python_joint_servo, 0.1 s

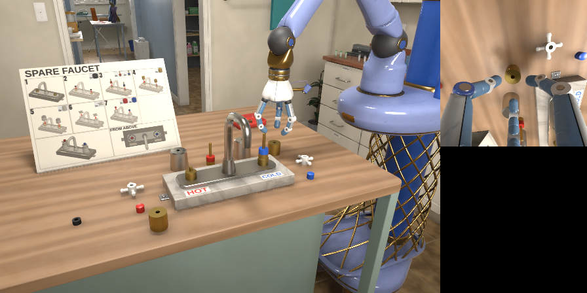R joints -4 38 6 98 -6 44 -36, 540 75 927, 0 0 -100, 65 76 0, 49, tips 0 -32 147, 28 16 146, -28 16 146. Torso joints 580. Base. Camera 1047 881 1290, -34 -84 -41, -93 38 -1
arm.servo_j([-0.074, 0.655, 0.112, 1.718, -0.103, 0.770, -0.626])
arm.gripper.move(0.049)
arm.move_thumb(0.000, -0.032, 0.147)
arm.move_index(0.028, 0.016, 0.146)
arm.move_middle(-0.028, 0.016, 0.146)
torso.move(0.580)
base.move(0.000, 0.000, 0.000)

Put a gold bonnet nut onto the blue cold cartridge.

arm.servo_j([-0.022, 0.682, 0.180, 1.737, -0.186, 0.733, -0.877])
arm.move_middle(-0.028, 0.017, 0.146)
